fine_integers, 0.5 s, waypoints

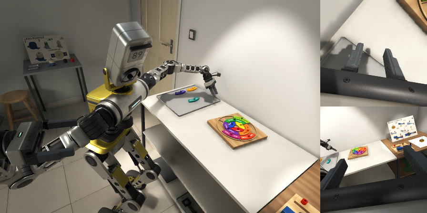R 162 -398 451, 73 68 -7, 68 -73 3, 110. L 412 681 99, 57 -8 -82, -14 -99 0, 40. Base. Camera 517 -623 786, -34 76 -55, 91 42 3
16208,-39824,45120,-18529,-7579,-17470,11000,41165,68066,9886,29451,-2044,9317,3997,0,0,0

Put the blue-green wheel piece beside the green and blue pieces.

16198,-39802,45137,-18528,-7577,-17471,11000,38057,67571,9645,30527,6254,9619,3997,-1,-12,-2
